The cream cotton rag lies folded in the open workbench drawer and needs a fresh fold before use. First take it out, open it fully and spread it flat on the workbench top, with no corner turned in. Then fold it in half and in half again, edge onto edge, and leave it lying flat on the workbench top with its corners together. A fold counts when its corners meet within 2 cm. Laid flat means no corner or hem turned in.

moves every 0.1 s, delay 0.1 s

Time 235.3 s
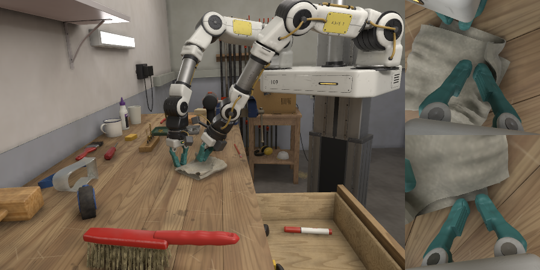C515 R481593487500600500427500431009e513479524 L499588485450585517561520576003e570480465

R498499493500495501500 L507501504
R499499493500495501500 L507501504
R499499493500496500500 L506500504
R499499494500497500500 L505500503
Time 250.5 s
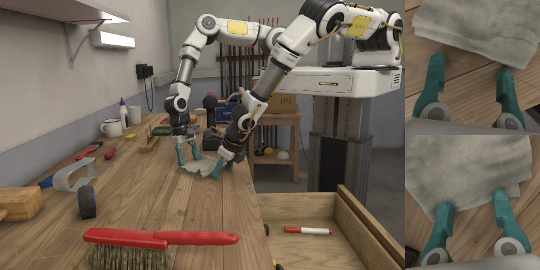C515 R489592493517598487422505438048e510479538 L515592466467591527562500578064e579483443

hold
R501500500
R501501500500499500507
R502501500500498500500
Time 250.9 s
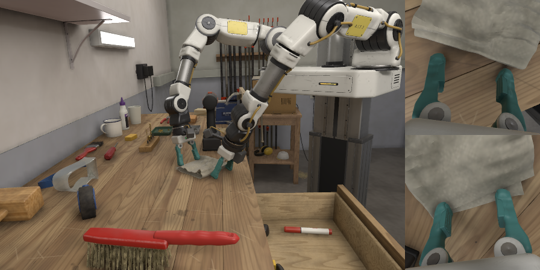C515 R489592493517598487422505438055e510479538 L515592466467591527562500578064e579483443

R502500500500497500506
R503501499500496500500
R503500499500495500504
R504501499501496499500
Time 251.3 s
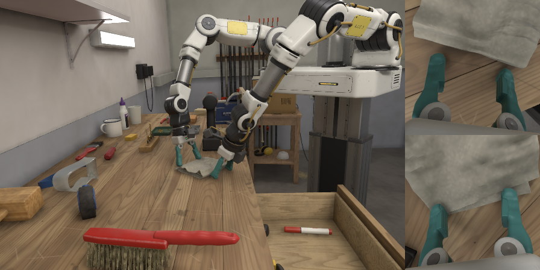C515 R489592493517598487424505435068e510479538 L515592467467591527562500578064e579483443

R503501499501496499500
hold
R503501500500497500500
hold
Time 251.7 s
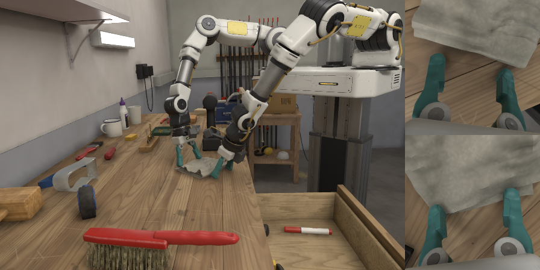C515 R489592493518598488428505431072e510480537 L515592467467591527562500578064e579483443

hold
hold
R502499500497500503500 L501499500
R502497500493499507490 L500499501
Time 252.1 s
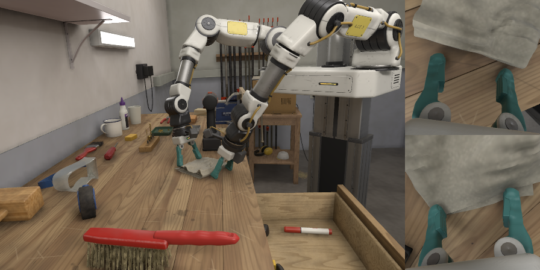C515 R489592493517598488429504430072e510480538 L515592467467591527562500578064e579483443

R504495502491498509500 L500499502
R506494503492497509490 L500499502
R507496504494497506500 L500499502
R507498504497497503477 L500499502
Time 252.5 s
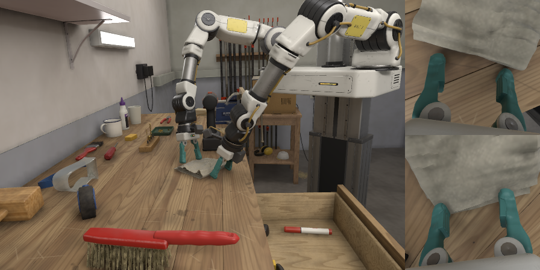C515 R491591494507597477432488428062e510475542 L514592467467591527562500578064e579483443

R507499505499498501500 L500499502
R507500504500498501480
R506500504501498499500
R506501504503497497500 L501499500
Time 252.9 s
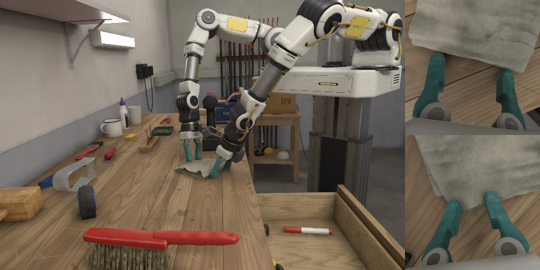C515 R493591496506597476434486426028e511474543 L514592468467591527562500578064e578483444

R504502503506498494500
R503503501509499492500
R502502500507500493500
hold
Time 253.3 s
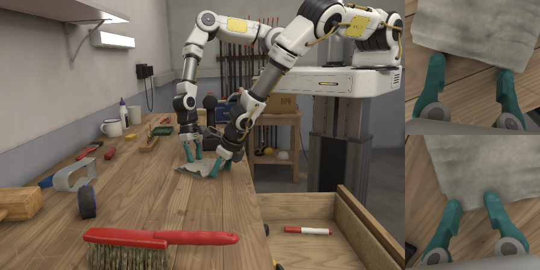C515 R494592497515598485435498424028e510475542 L514592468467591527562500578064e578483444

hold
hold
R501501500500500501500
R501502500500500501490
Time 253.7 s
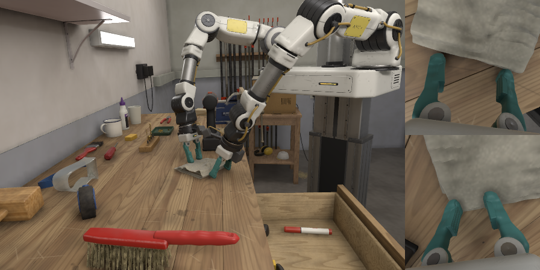C515 R494592497516598486435500424028e510476541 L514592468467591527562500578064e578483444

hold
hold
hold
R501502499500500500491
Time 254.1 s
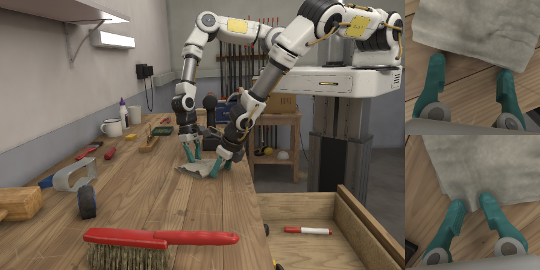C515 R494592497516598486435500424018e510476541 L514592468467591527562500578064e578483444

hold
hold
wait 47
R502502500499500500495
hold
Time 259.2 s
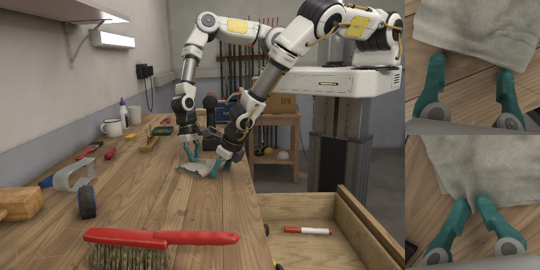C515 R494592497516598486435500424008e510477541 L514592468467591527562500578064e578483444

hold
hold
hold
hold
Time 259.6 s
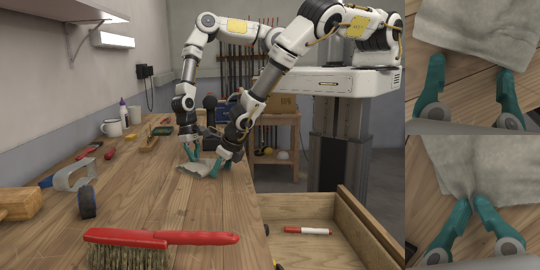C515 R494592497516598485435499424003e510477541 L514592468467591527562500578064e578483444

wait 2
R501501500500500500508
R501499500
R501497500
R501495500
R501493500
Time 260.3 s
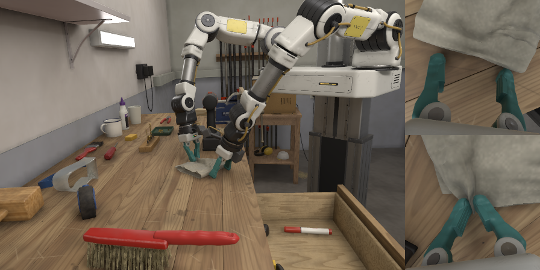C515 R494592497516598486435499424003e510476542 L514592468467591527562500578064e578483444

hold
hold
hold
hold
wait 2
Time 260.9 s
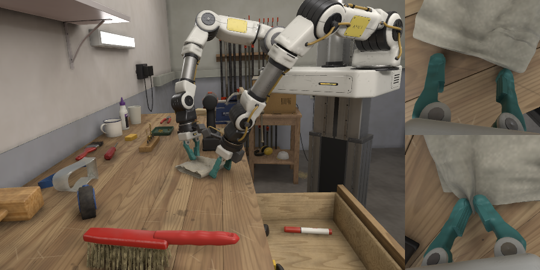C515 R494591497516598485435499424003e510475542 L514592468467591527562500578064e578483444

R504497498500501501500
R506496497500503501500
R508496495501504500500
R510496494500505500500
R511498493500506500500
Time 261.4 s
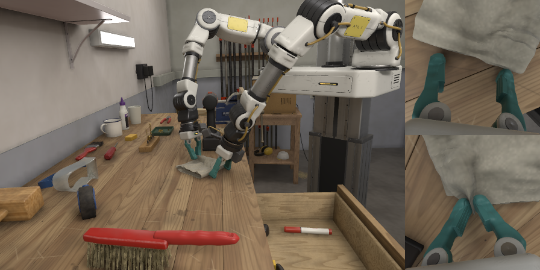C515 R495590496515598485433499426003e511473540 L514592468467591527562500578064e578483444

R511500494500506500500
R509501495500504500500
R507501496500503500500
hold
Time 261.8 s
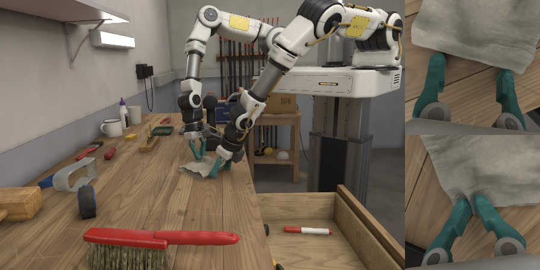C515 R499590493514598484427499431003e512472538 L514592468467591527562500578064e578483444

hold
hold
hold
R501501500496497497500
R501503500494495495510
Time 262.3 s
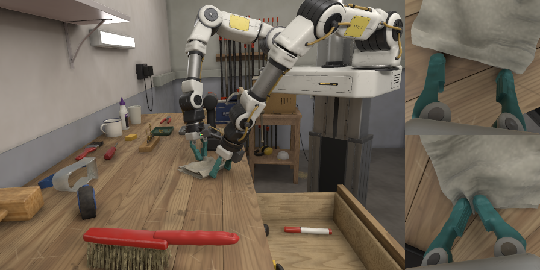C515 R500590493514598484426499432003e512472537 L514592468467591527562500578064e578483444

R501503500495496496506
R501502500497498498516
hold
hold
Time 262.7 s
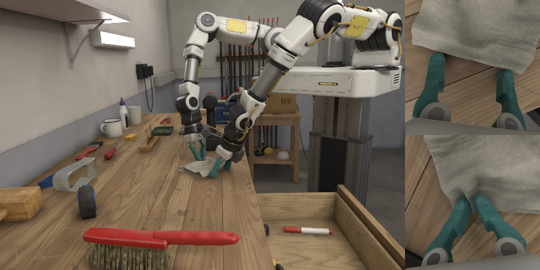C515 R500591493520596479430499429003e510477543 L514592468467591527562500578064e578483444

hold
hold
hold
R501499500500501500511
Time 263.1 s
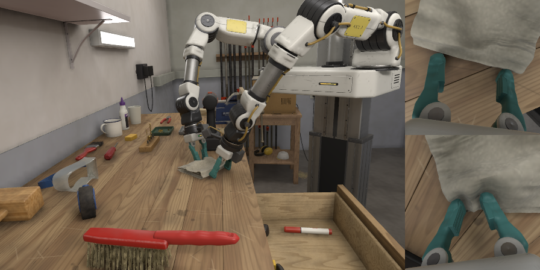C515 R500591493520596479430499429019e510477543 L514592468467591527562500578064e578483444

hold
hold
hold
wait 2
R502500500498499498500 L502491500500502500506e500493502
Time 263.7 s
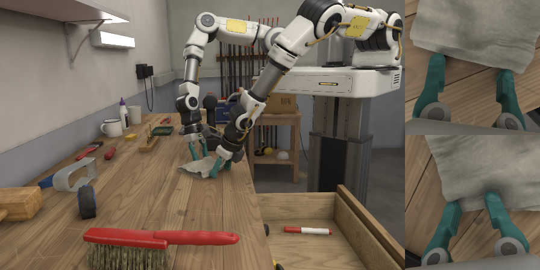C515 R500591493520595478429499429030e510477544 L514592468467591527562500578064e578483444

R502500500496499496500 L501483501500504500500e502487501
R502500500494499495500 L494476509501507501500
R501500500494500495500 L486476518501509502500
R501500500496500496500 L481484525501510502500
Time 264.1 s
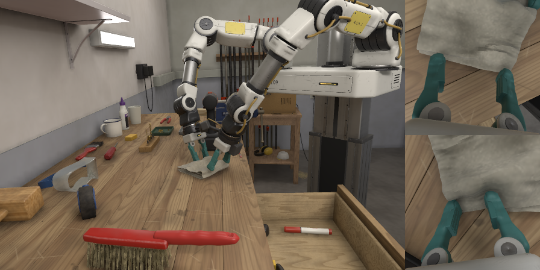C515 R500591493526593474430499428030e509480548 L512585470468590530567500574066e579479444

L479495527501508501500
L485507520501505501500
L492514511
L499516503
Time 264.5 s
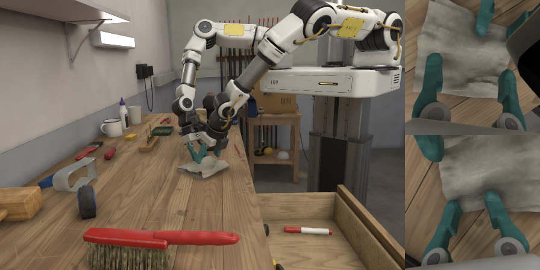C515 R500591493529591471430500429030e509482551 L504585479470589533574500567070e575483449

L503515498500500500500
L506510495
L508505493
L509502492
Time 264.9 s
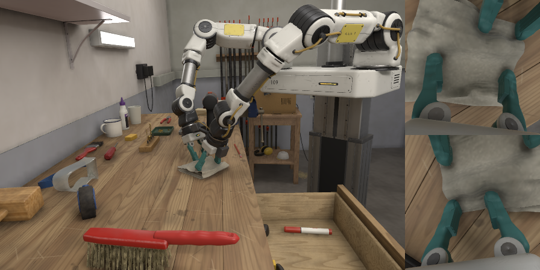C515 R500591493529591471430500429030e509482551 L505591478470589534575500567070e575488449

L508501492
L506500495
L503499498
hold
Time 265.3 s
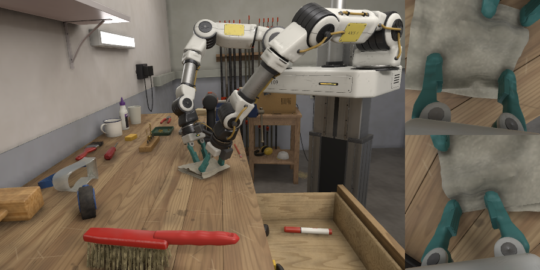C515 R500591493529591471430500429030e509482551 L507591476470589534574500567070e576488447

hold
L502500499
L503501497
L505501495
L506500494
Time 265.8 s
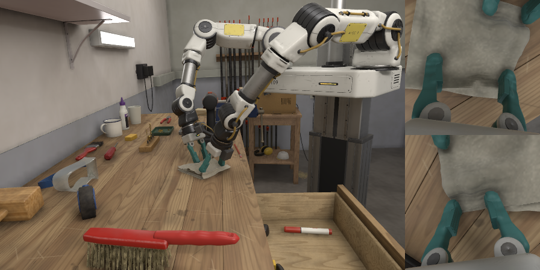C515 R500591493529591471430500429030e509482551 L508592475470589534575500567070e576488446

L507499493
L507499493
L506499494
L505500495
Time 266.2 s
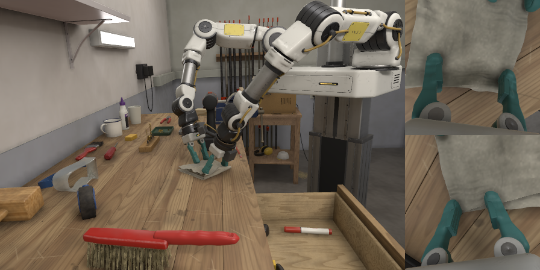C515 R500591493529591471430500429030e509482551 L510592472470589534574500567070e578487444

hold
hold
hold
L501499500500502500500
L500499501500504500500
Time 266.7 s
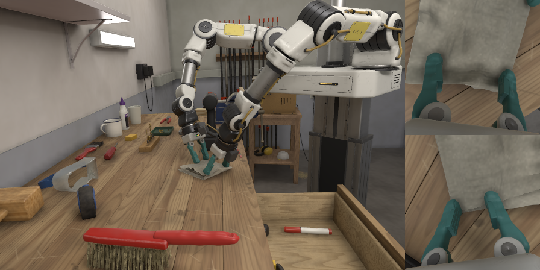C515 R500591493529591471430500429030e509482551 L511592472470589534575500567070e578487443

L499499502500505500500
L498499503500506500500
L498499503500505500500
L499499502500504500500
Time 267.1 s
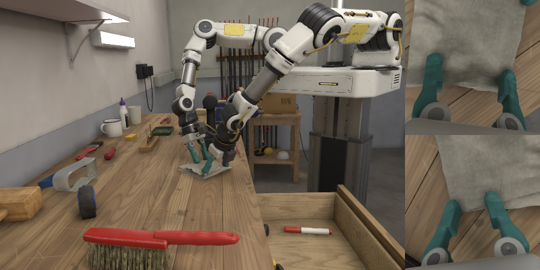C515 R500591493529591471430500429030e509482551 L510592472473589536579500561070e578489443

L500500501500503501500
hold
L501499500500500500500
hold
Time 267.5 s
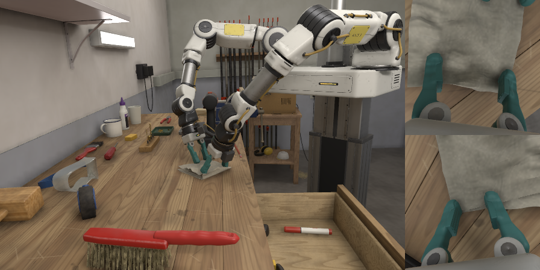C515 R500591493529591471430500429030e509482551 L509592473473589537581500558070e578490443

hold
L502493500498498499500
L504487501497497498490
L511486503495495497490
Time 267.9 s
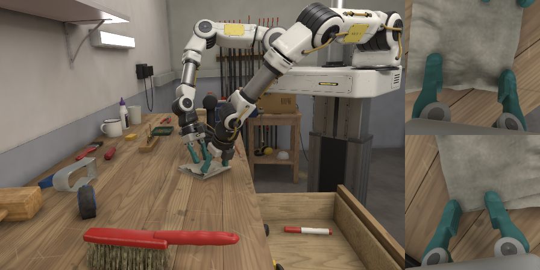C515 R500591493529591471430500429030e509482551 L510590473474590535580500560070e578489444

L518490505494494496460
L519497504495494496460
L516504502496496497470
L511508500
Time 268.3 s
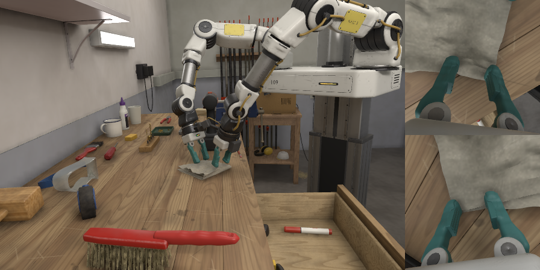C515 R500591493529591471430500429030e509482551 L516588475477593527575500566028e576478449

L506508499
L504507498
L503506498
hold
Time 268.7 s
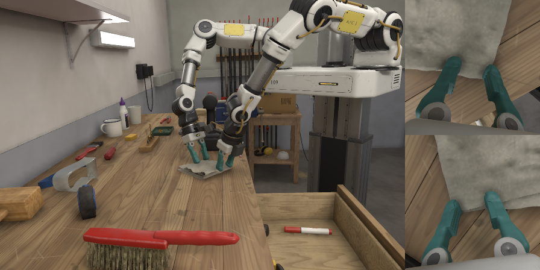C515 R500591493529591471430500429030e509482551 L518591474477594525575500566028e575479450

hold
hold
R501493500502500502500 L501501500
R499486500504499504490
R494481492508499507490
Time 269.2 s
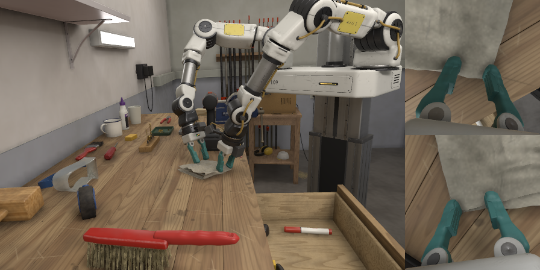C515 R500591493528592472430500429030e509481550 L518592474477594525575500566028e575480450

R487481482510499509482
R481486470511499511500
R478493465511499511500
R482497470509500509500
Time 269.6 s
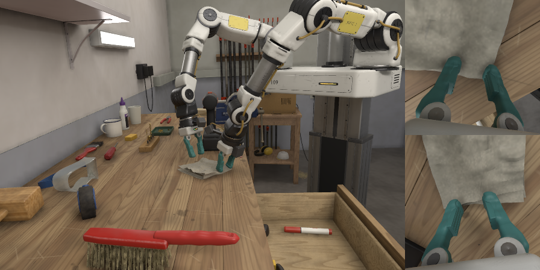C515 R495584487517597484431500427020e512472537 L518592474477594525575500566028e575480450

R487497479506500506500
R494498490503500503500
hold
hold
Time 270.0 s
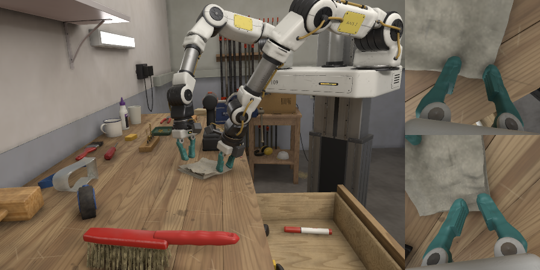C515 R489583477508599493431500427012e514473525 L518592474477594526575500566028e575480450

hold
R501499500
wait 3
R500499500
hold
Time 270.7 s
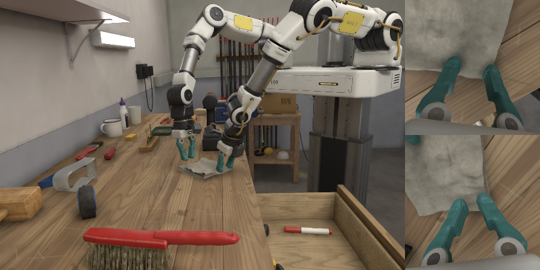C515 R489583477508599493431500427012e514473525 L518592474477594525575500566028e575480450

R501499500
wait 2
R503500498500496500495
R505500495499491499500
R507501491499484497500
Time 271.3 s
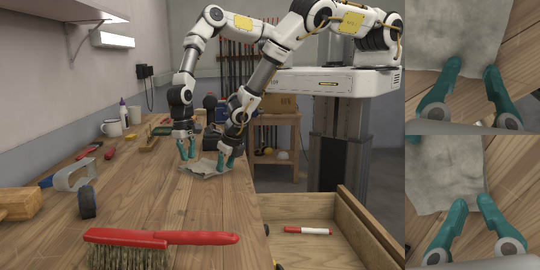C515 R489583477508599493434500425012e514473525 L518592474477594525575500566028e575480450

R509501487498478496500
R511502486497475496500
R510503486497475496500
R508506490498480496500
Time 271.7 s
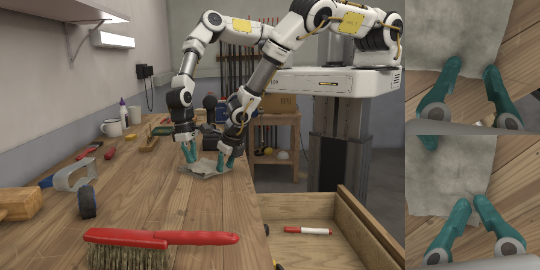C515 R493584472516599494460501408004e513478525 L518592474477594525575500566028e575480450

R505510494499486497500
R501513500499493499500
R498513504
R495509507
